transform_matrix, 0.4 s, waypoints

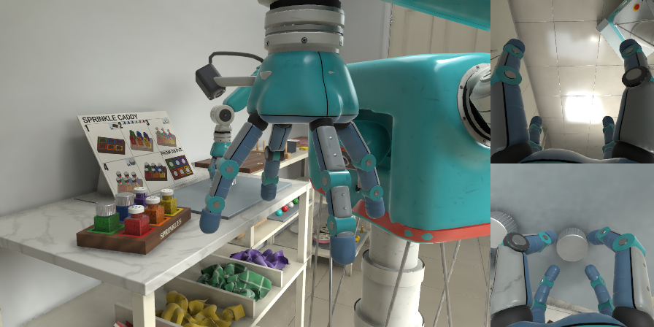R 253 -572 52, 0 1 -100, 86 51 0, 53, tips 0 -33 123, 33 0 123, 0 33 123, -33 0 123. L 393 371 239, 0 0 -100, 0 -100 0, 126, tips 0 73 123, 73 0 123, 0 -73 123, -73 0 123. Base. Camera 515 646 335, -27 -95 -18, -96 27 1
right matrix: -0.507 0.862 -0.005 0.253 0.862 0.507 0.014 -0.572 0.015 0.003 -1.000 0.052; gripper: 0.053; thumb: 0.000 -0.033 0.123; index: 0.033 0.000 0.123; middle: 0.000 0.033 0.123; ring: -0.033 0.000 0.123
left matrix: 1.000 0.000 -0.001 0.393 0.000 -1.000 0.000 0.371 -0.001 0.000 -1.000 0.239; gripper: 0.126; thumb: 0.000 0.073 0.123; index: 0.073 0.000 0.123; middle: 0.000 -0.073 0.123; ring: -0.073 0.000 0.123
base: 0.000 0.000 0.000

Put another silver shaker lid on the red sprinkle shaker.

right matrix: -0.507 0.862 -0.004 0.253 0.862 0.507 0.006 -0.571 0.007 0.000 -1.000 0.029; index: 0.034 0.000 0.123; ring: -0.034 0.000 0.123
left matrix: 1.000 0.000 -0.001 0.393 0.000 -1.000 0.000 0.372 -0.001 0.000 -1.000 0.239
